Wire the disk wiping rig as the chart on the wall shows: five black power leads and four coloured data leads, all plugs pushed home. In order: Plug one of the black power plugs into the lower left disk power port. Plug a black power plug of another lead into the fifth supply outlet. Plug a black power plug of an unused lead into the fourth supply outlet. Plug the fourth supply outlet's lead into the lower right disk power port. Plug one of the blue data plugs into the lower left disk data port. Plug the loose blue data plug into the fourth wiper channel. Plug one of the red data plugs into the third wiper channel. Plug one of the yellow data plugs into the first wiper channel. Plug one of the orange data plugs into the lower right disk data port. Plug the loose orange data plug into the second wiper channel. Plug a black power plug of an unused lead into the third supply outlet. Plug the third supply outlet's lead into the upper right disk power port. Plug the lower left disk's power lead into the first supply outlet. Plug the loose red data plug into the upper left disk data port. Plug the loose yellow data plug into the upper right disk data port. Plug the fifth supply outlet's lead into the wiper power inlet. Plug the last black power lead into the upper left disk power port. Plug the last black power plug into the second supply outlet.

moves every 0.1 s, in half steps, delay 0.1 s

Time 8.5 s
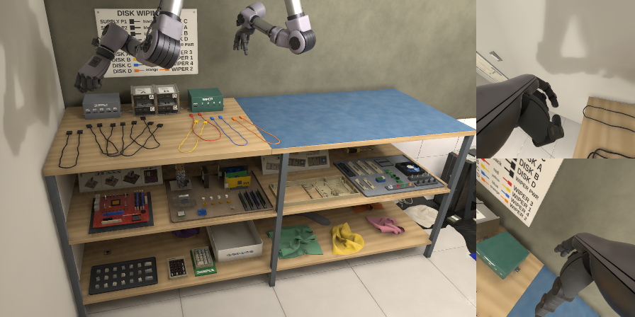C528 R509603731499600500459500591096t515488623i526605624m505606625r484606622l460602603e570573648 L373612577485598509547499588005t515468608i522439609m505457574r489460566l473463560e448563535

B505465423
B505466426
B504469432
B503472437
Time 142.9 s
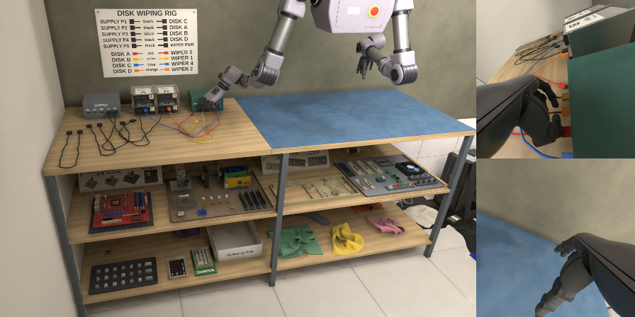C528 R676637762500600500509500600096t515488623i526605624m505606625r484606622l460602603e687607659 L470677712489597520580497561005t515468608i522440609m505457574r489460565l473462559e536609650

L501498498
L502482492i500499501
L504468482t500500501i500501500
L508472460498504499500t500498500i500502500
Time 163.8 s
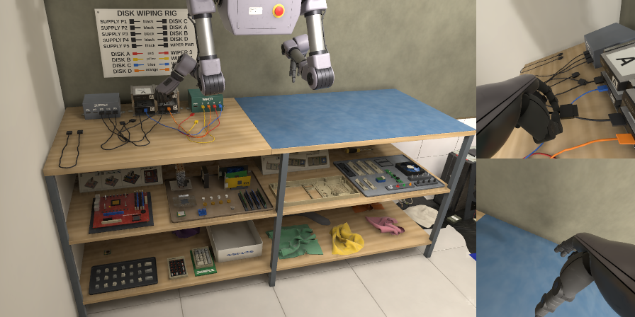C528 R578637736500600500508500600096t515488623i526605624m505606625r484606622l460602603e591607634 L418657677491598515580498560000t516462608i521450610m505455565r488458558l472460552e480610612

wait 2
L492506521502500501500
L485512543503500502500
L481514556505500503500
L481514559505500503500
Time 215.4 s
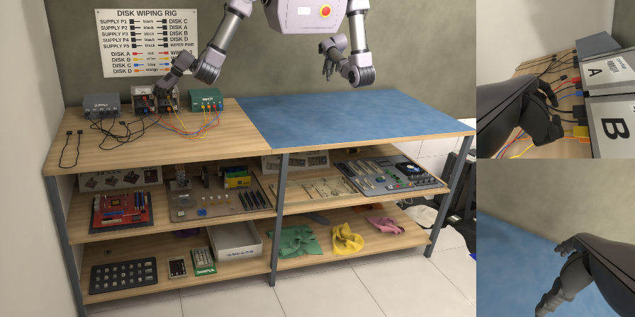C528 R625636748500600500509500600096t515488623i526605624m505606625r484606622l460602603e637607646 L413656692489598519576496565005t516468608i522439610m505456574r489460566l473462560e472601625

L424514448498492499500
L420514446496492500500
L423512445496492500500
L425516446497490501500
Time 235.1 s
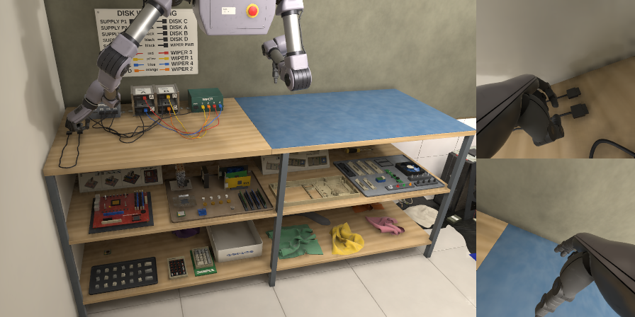C528 R555637730500600500508500600096t515488623i526605624m505606625r484606622l460602603e567607627 L330678635493599516587498549005t516468608i522440610m505456574r489460566l473462559e396585583

L492524516
L496522507
L498520503
L500512500
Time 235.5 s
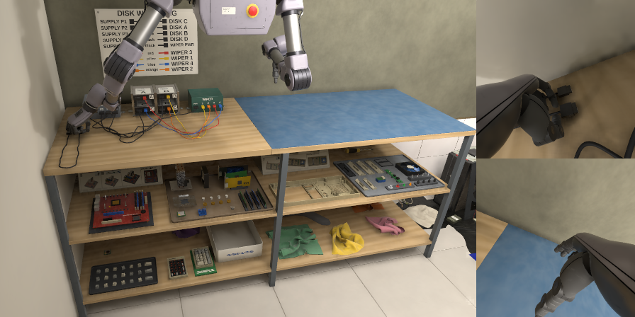C528 R555636730500600500508500600096t515488623i526605624m505606625r484606622l460602603e567607627 L329683638494599516587498549005t516468608i522440610m505456574r489460566l473462559e399592589

hold
L500500500
hold
Lt500499500i500502500
Lt500496500i500505500
hold
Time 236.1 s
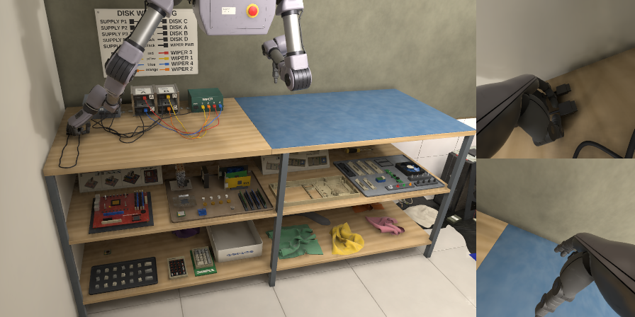C528 R555637730500600500508500600096t515488623i526605624m505606625r484606622l460602603e567607627 L329684638493599516587498549004t516467608i522441610m505456574r489460566l473462559e400593590

Lt500496500i500505500
Lt500497500i500505500
Lt500497500i500505500
Lt500497500i500505499
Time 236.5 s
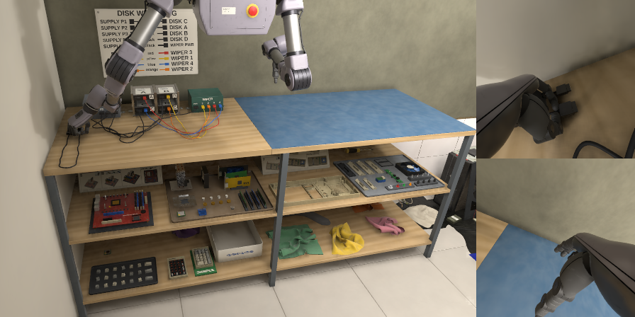C528 R555637730500600500508500600096t515488623i526605624m505606625r484606622l460602603e567607627 L329684638493599516587498549000t516463608i521447610m505456574r489460566l473462559e400593590

Lt500496500i500505499
Li500505498
Lt500499499i500502499
Lt500496498i499505497m500501499r500500499l500500499
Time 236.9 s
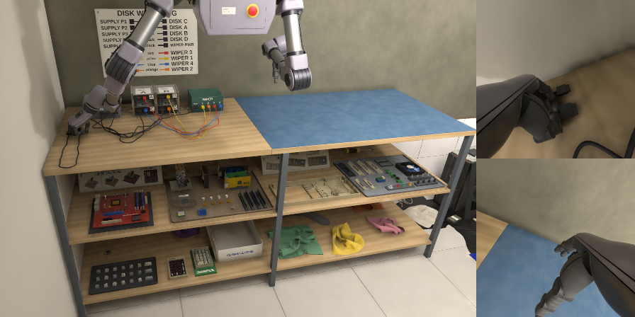C528 R555637730500600500508500600096t515488623i526605624m505606625r484606622l460602603e567607627 L329684639493599516587498549000t516462609i521449610m505456574r489460566l473462559e400593590

Lt501492496i500508495m500500497r500500497l500500497
Lt501490495i499509494
Lm500500497r500500497
Lt501494497i500506496m500500497r500500497l500500498
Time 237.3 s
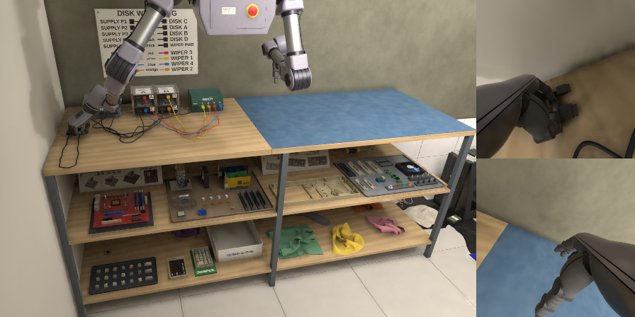C528 R555637730500600500508500600096t515488623i526605624m505606625r484606622l460602603e567607627 L329684638493599516587498549000t516462608i521450610m505456572r489459563l473462557e400593590

Lt500496498i500504497m500500497l500500498
Lm500500497r500500497l500500498
L500498500m500500497l500499498
L502486501m500500497r500499498
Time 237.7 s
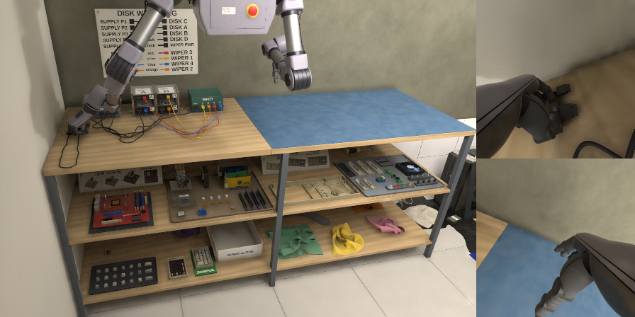C528 R555636730500600500508500600096t515488623i526605624m505606625r484606622l460602603e567607627 L329684638493599516587498549000t516462608i521450610m505456568r489459559l473462555e400593590

L503470499
L510460499500496500500r500499499l500499499
L521454504500492500500
L538444507500488500500
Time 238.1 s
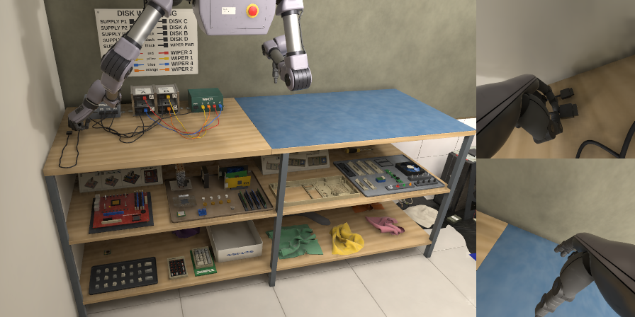C528 R555637730500600500508500600096t515488623i526605624m505606625r484606622l460602603e567607627 L331677639493598516586498551000t516462608i521450610m505456565r488458558l473461553e397589586

L550436510500484500500t500494498i499506497m500499499l500500499
L558442517500488500500t501494497i500506496m500499498r500499499
L565450529t501493497i500507496l500499499
L570462539499502497500t501492496i500508495r500499499l500499499
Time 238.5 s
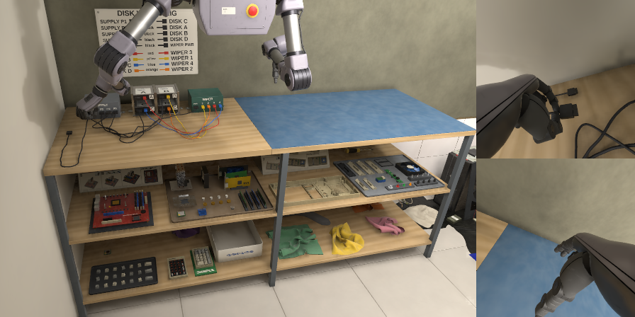C528 R555637730500600500508500600096t515488623i526605624m505606625r484606622l460602603e567607627 L342664642491598515581499558000t516462608i521450610m505455564r488458557l472461552e395582580

L573472545499508497500t501491496m500500499
L577478550500510500500r500500499
L577478550500510500500
L577478550500510500500
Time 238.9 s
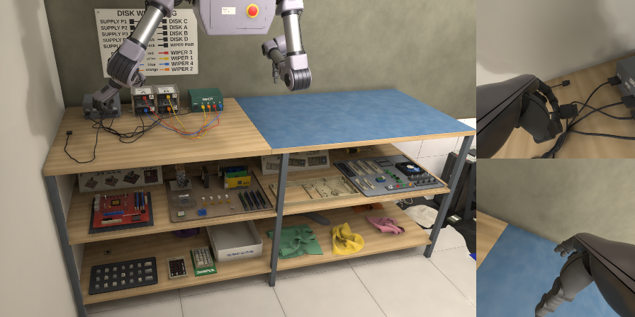C528 R555637730500600500508500600096t515488623i526605624m505606625r484606622l460602603e567607627 L358658651492598515584499554000t516462609i521450610m505455563r488457556l472460551e404589580

L576480552500510500500
L575484549501510498500
L576488548
L578502541500492500500
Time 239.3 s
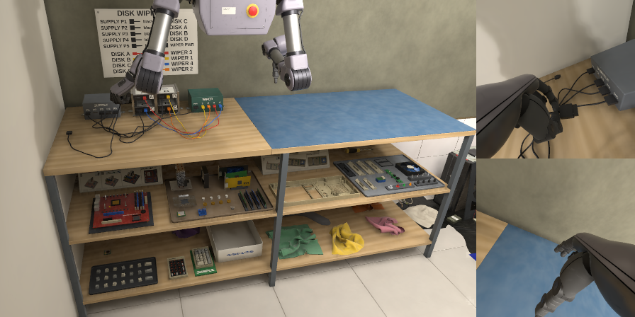C528 R555636730500600500508500600096t515488623i526605624m505606625r484606622l460602603e567607627 L374654662494598516588498547000t516462609i521450610m505455563r488457556l472460551e424602587

L576514538500480500500
L561518531500478500500t501492496
L542514519500484500500t500493497i499507496
L521508508500492500500t500496498i500504497
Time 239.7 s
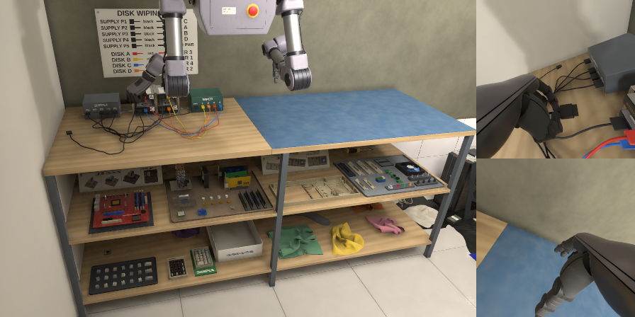C528 R555636730500600501508499600096t515488623i526605624m505606625r484606622l460602603e567607627 L389656669491598515581498558000t516462609i521450610m505455563r488457556l472460551e447609602

L508504503m500500501r500500501
Ll500501501
Lm500500502
Lr500501501
hold
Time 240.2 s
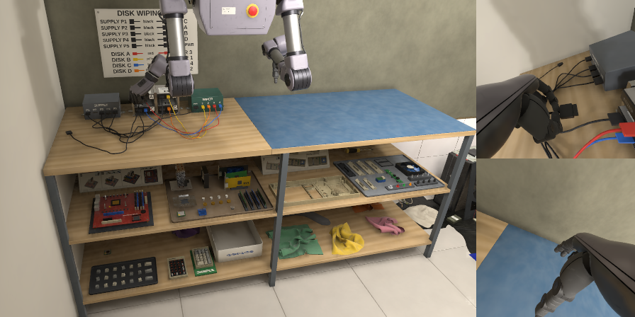C528 R555637730500600500508500600096t515488623i526605624m505606625r484606622l460602603e567607627 L391657670491598515580498560000t516462609i521449610m505455564r488457557l472461552e451610604

hold
hold
L492506521502500501500
L485512543503502502500
L478514557503504502500
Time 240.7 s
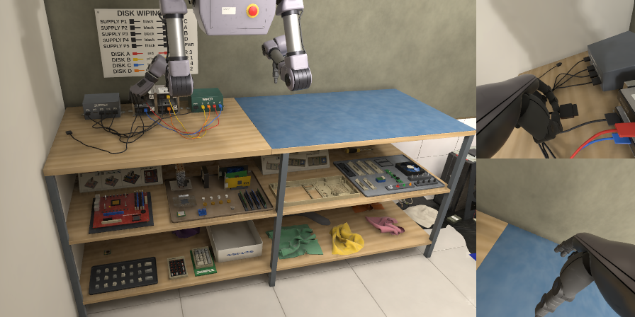C528 R555637730500600500508500600096t515488623i526605624m505606625r484606622l460602603e567607627 L389658673491598516580498560000t516462609i521449610m505455565r488458557l472461552e450610606

L478514557504506500500
L484508549
L489502536t500494497i499506496
L495500520t500495498i499505497m500500499r500499499
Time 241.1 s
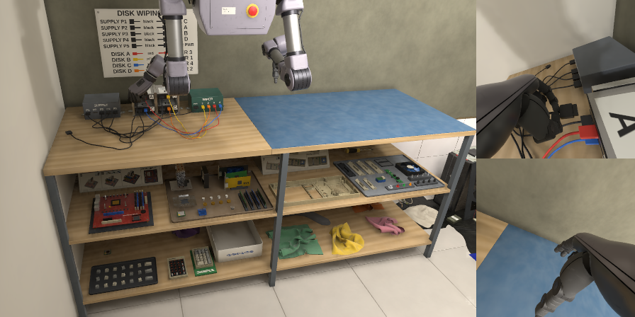C528 R555636730500600500508500600096t515488623i526605624m505606625r484606622l460602603e567607627 L385660684491598518582497557000t516462608i521450610m505455565r488458557l472461552e446612615

L497500508t500496498r500499500
Lm500501500
Lr500500501
hold
hold
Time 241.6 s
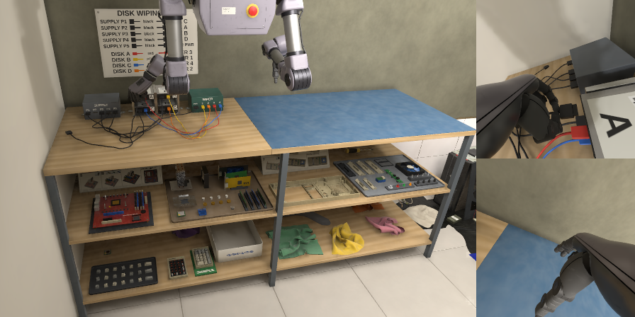C528 R555637730500600500508500600096t515488623i526605624m505606625r484606622l460602603e567607627 L385660686491598518582497557000t516462608i521450610m505456565r488457558l472461552e445613618

L500500504501500503500
L499502509
L499500513
L497498512
L497498512
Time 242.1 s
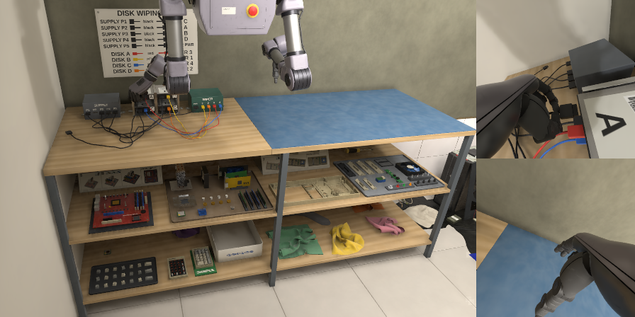C528 R555636730500600500508500600096t515488623i526605624m505606625r484606622l460602603e567607627 L385660688490598519582498557000t516462608i521450610m505456565r488457558l472461552e445613619

L496498514
L496496518t501495498
L496496521i499506497m500499500r500500499
L496494521t501494497i499507496m500499499l500499499
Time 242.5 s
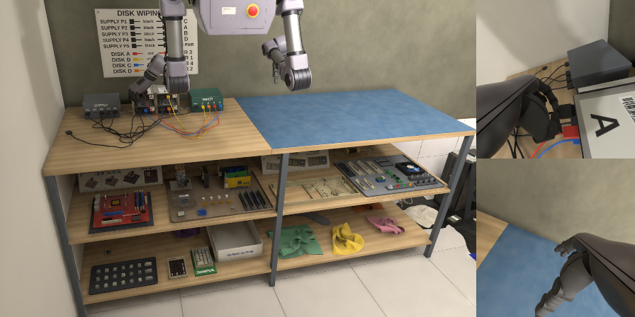C528 R555637729500600500508500600096t515488623i526605624m505606625r484606622l460602603e567607627 L384660689490598518582498557000t515462608i521449610m505456565r488457558l472461552e445613622

Lt501494497i499508495
Lt501493496i499509494m500500499r500500499
L497496517t502492496i499510494m500500499
L496496518
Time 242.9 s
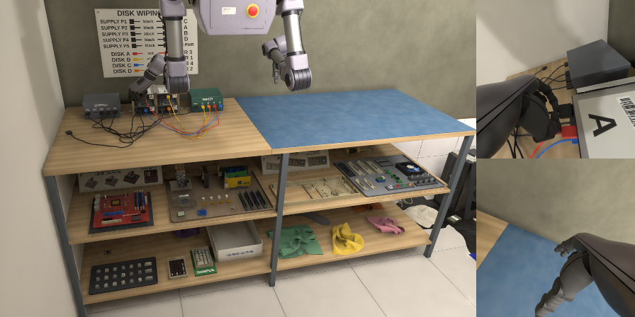C528 R555637729500600500508500600096t515488623i526605624m505606625r484606622l460602603e567607627 L384660690490598518582498557000t515460608i521449610m505455564r488457557l472460551e445613622

L495494523
L494492529
hold
L496496521
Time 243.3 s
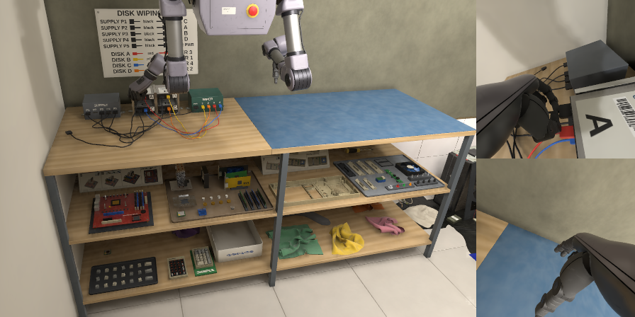C528 R555637729500600500508500600096t515488623i526605624m505606625r484606622l460602603e567607627 L384660691490598517582498557000t515460608i521449610m505455563r488457556l472460551e445613624

L497498512
L499500502
L500502496
L501504491
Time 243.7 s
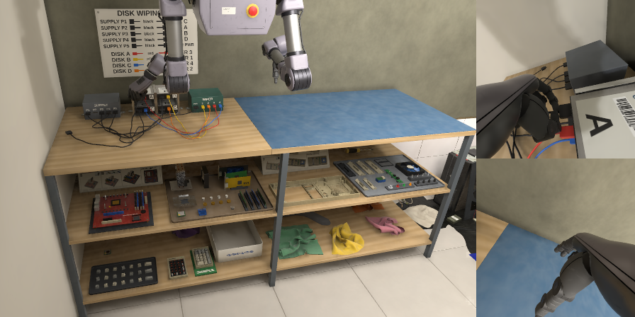C528 R555637730500600500508500600096t515488623i526605624m505606625r484606622l460602603e567607627 L384660691490598519582498557000t515460608i521449610m505455563r488457556l472460551e445613622

L501504491
L501502494t502493496
Lt502492496
hold
hold
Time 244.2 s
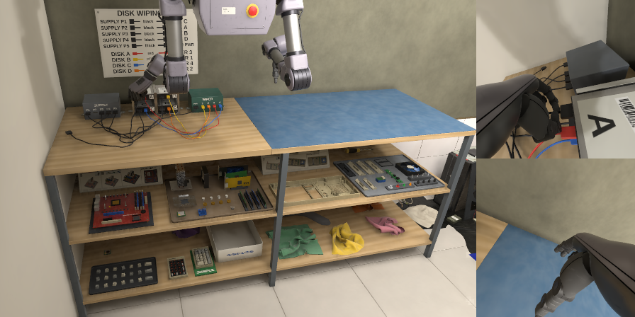C528 R555636730500600500508500600096t515488623i526605624m505606625r484606622l460602603e567607627 L384660690490598519582498557000t515461608i521450610m505455563r488457556l472460551e445613621

Lt502495497i500504496m500501502r500500502l500501501
Lt501502499i500496498m500500506r500502506l500501504
Lt501506500i501490499m500501510r500502508l501502508
Lt500507500i501490500m500501509
Lt500507501i501492501r500501505
Li500497501m500500502
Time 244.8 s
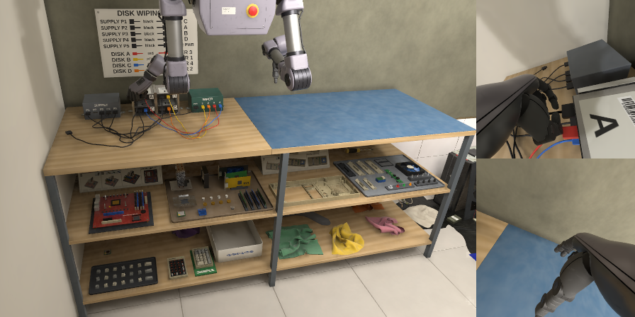C528 R555637730500600500508500600096t515488623i526605624m505606625r484606622l460602603e567607627 L384660689490598519582498557000t516464608i522444609m505456571r489460563l473462557e445613621

Lt500504501
L501496498i500501500
L500482493
L496468483t499500500
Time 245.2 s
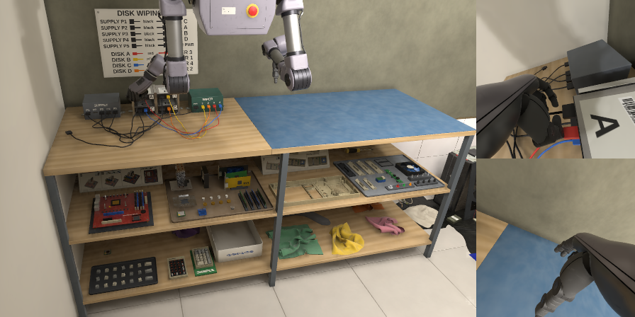C528 R555637730500600500508500600096t515488623i526605624m505606625r484606622l460602603e567607627 L384660689490598519582498557006t516469608i522439610m505457574r489460566l473462559e445613621

L478474467500496500500t500498500
L454490453498490499500
L434506440498488499500
L425516435498486499500t500499500
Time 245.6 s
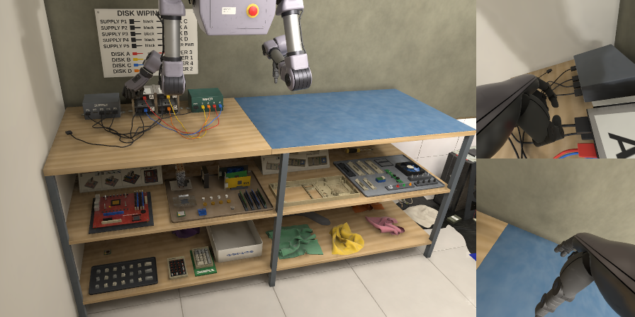C528 R555636730500600500508500600096t515488623i526605624m505606625r484606622l460602603e567607627 L379655682489598518580498560006t515469609i522440609m505457574r489460566l473462559e439612615

L422524428498484499500
L425528432498486499500
L425530432498486499500
L423532431498484499500
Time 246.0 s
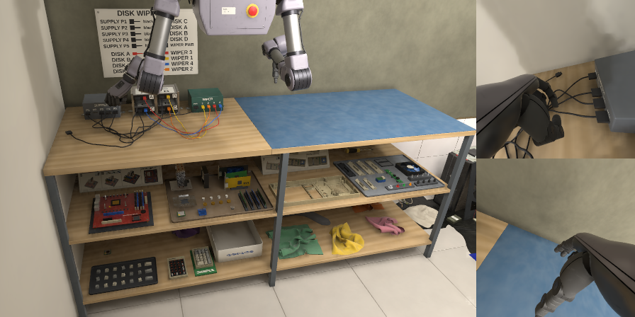C528 R555636730500600500508500600096t515488623i526605624m505606625r484606622l460602603e567607627 L363660668488598516573498568005t515468609i522440609m505457574r489460566l473462559e420607602

L423530431498486499500
L423530431498486499500
L423530431498484499500
L425530432498484499500
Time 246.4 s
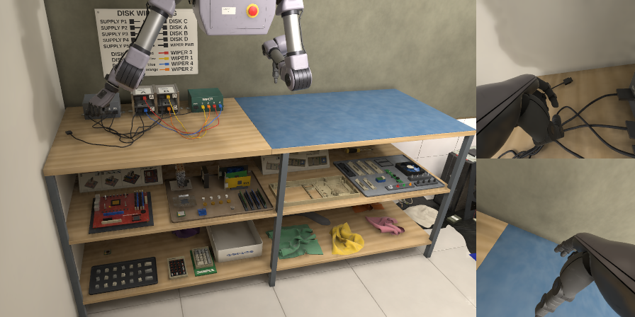C528 R555636730500600500508500600096t515488623i526605624m505606625r484606622l460602603e567607627 L346667652488598514565498576005t515468609i522440609m505457574r489460566l473462559e404597594

L426530433498486499500
L430528438500488500500
L445522452500490500500
L463514468499492502500
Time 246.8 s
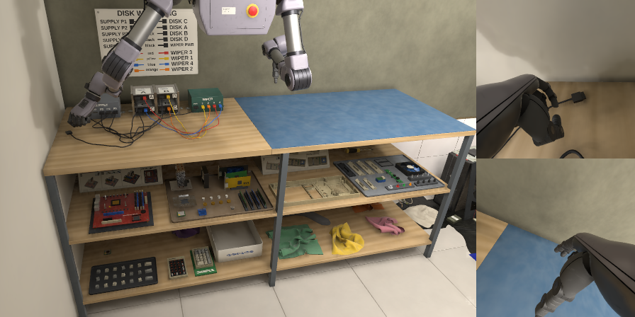C528 R555637730500600500508500600096t515488623i526605624m505606625r484606622l460602603e567607627 L330674638487598512556497583005t515468609i522440609m505457574r489460566l473462559e395591593

L483508482
hold
L500500500498500499500
hold
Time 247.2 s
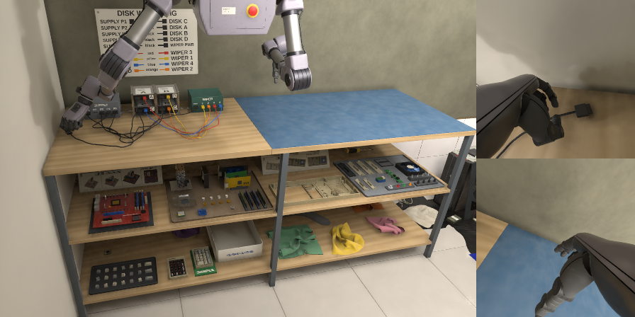C528 R555637730500600500508500600096t515488623i526605624m505606625r484606622l460602603e567607627 L325676633486598511553498585005t515468609i522440609m505457574r489460566l473462559e393590595

hold
hold
L488510509500504500500
L475520517500508500500
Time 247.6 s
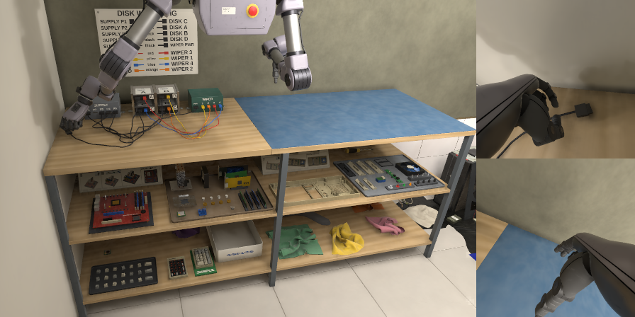C528 R555637730500600500508500600096t515488623i526605624m505606625r484606622l460602603e567607627 L325676633487599510553498585005t515468609i522440609m505457574r489460566l473462559e393591595

L474524519500508500500
L480524513500506500500
L490524505
L496522502
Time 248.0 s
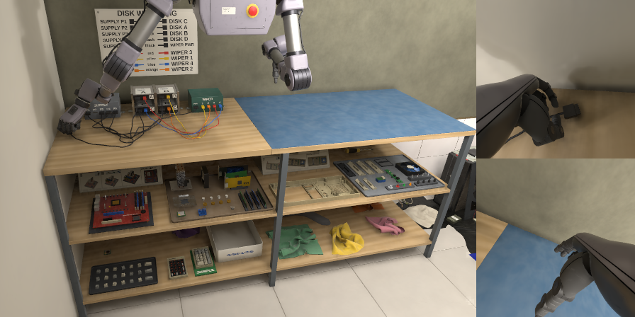C528 R555636730500600500508500600096t515488623i526605624m505606625r484606622l460602603e567607627 L319681637488599511558498582005t515468609i522440609m505457574r489460566l473462559e394595603

L500514500
hold
hold
hold
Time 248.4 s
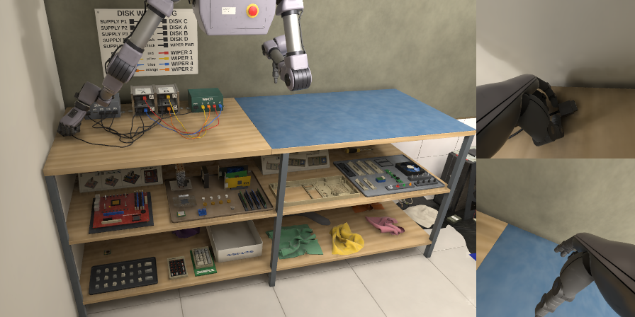C528 R555637730500600500508500600096t515488623i526605624m505606625r484606622l460602603e567607627 L319684637488599511558498581005t515468609i522440609m505457574r489460566l473462559e395596606

Lt500497500i500503500
Lt500496500i500505500
Lt500496500
Lt500497500i500505500
L500500500t500497500i500505500
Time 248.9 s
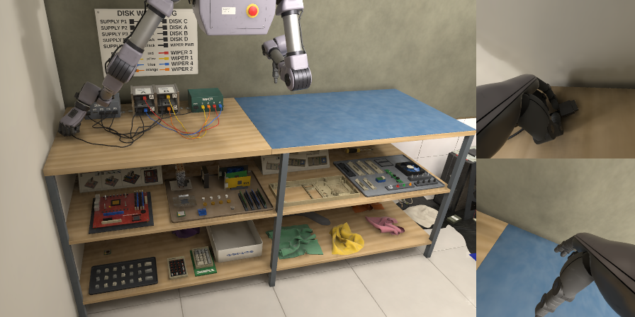C528 R555637730500600500508500600096t515488623i526605624m505606625r484606622l460602603e567607627 L319684637488599511558498582000t516464608i522444610m505457574r489460566l473462559e395596606

Lt500497500i500505500
Lt500496500i500505499
Lt500496500i500505499
Lt500495499i500505498
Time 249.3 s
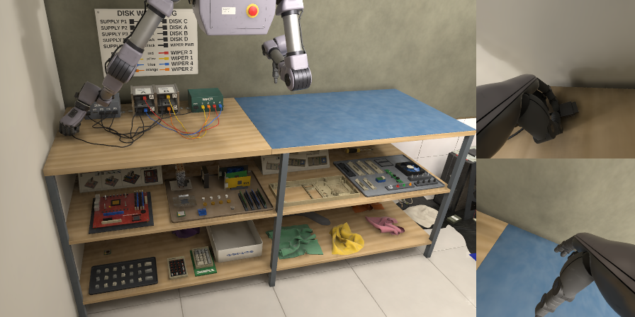C528 R555636730500600500508500600096t515488623i526605624m505606625r484606622l460602603e567607627 L319684637488599511558498582000t516462609i521448610m505457574r489460566l473462559e395596606

Lt500498498i500503498r500500499
Lt501494497i500506496m500500498r500499498l500500499
Lt501491495i499508494m500500497r500500497l500500497
Lt501490495i499509494m500500497r500500497
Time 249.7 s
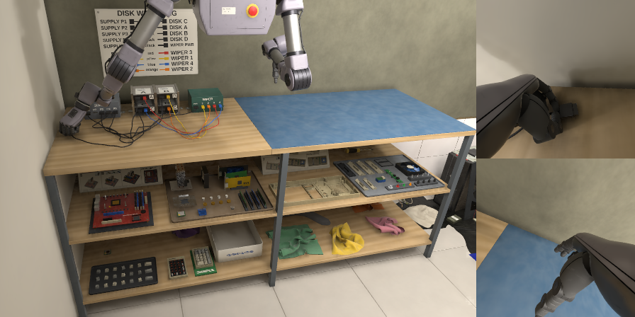C528 R555637730500600500508500600096t515488623i526605624m505606625r484606622l460602603e567607627 L319684637488599511558498582000t516462609i521450610m505457573r489460565l473462559e395596606

Lt501492496i500507495m500500497r500500497
Lt500495498i500505497m500500497r500500497l500500498
Lt500496498i500504498m500500497r500500497l500500498
Lm500500497r500500497l500500498
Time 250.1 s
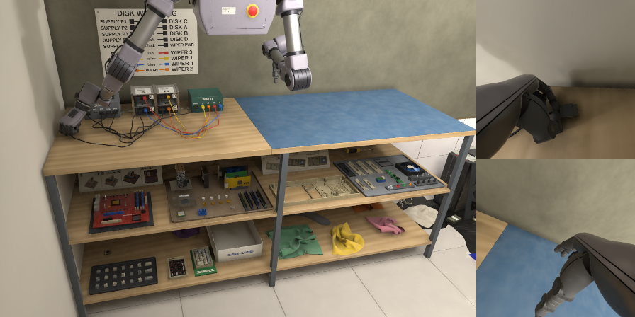C528 R555636730500600500508500600096t515488623i526605624m505606625r484606622l460602603e567607627 L319684637488599511558498582000t516462608i521450610m505456569r489460561l473462556e395596606

Lm500500497r500499498l500499498
L500492500
L502476501m500499498r500499499
L506466506500504500500r500499499l500499499
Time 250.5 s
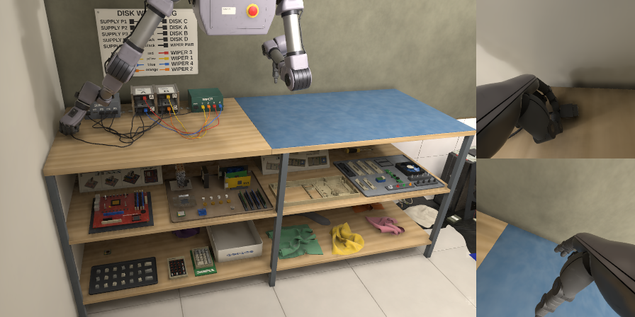C528 R555636730500600500508500600096t515488623i526605624m505606625r484606622l460602603e567607627 L319683637488599511558498582000t516462608i521450610m505456566r488459559l473461553e395596605

L516464517500510500500
L533472535500516500500t500495498i499505497
L551480555500522500500t500494497i499506496m500500499r500499499l500500499
L562486567500526500500t500493497m500500498
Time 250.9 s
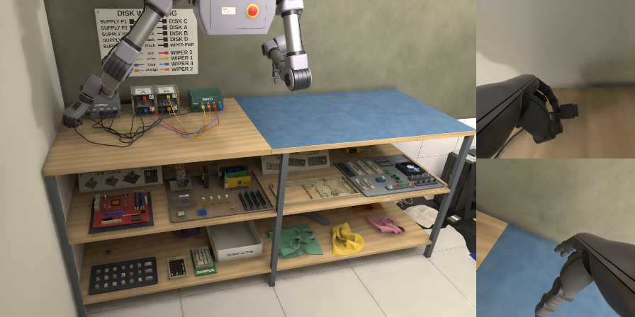C528 R555637730500600500508500600096t515488623i526605624m505606625r484606622l460602603e567607627 L324676642488599512565498576000t516462609i521450610m505455565r488458558l472460553e394593599

L566488567500526500500t501492496i500507495r500499498
L555490555500522500500t501491496i500508495l500499499
L541494544501518498500
L525496528501512498500t500492496
